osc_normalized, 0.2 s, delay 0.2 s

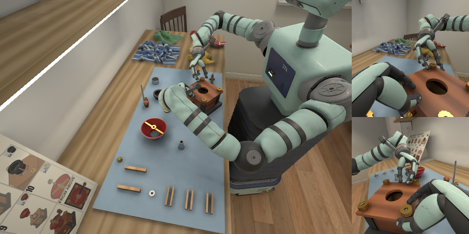R 413 -88 114, -40 69 -61, 87 50 -1, 19, tips 13 17 104, 13 61 105, 5 36 62. L 475 12 111, -68 -27 -68, -34 94 -3, 4, tips 15 -30 103, 15 -55 106, 5 -37 59. Camera 598 555 594, -6 -65 -76, -100 9 0

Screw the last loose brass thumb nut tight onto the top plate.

[0.005, 0.007, 0.070, 0.002, 0.003, -0.013, 0.56, 0.000, 0.000, 0.000, 0.000, 0.000, 0.000, 0.000, 0.000, 0.000, 0.054, 0.184, 0.059, 0.132, -0.078, 0.102, 0.76, -0.001, 0.019, 0.003, -0.010, -0.028, 0.002, 0.000, 0.000, 0.012]
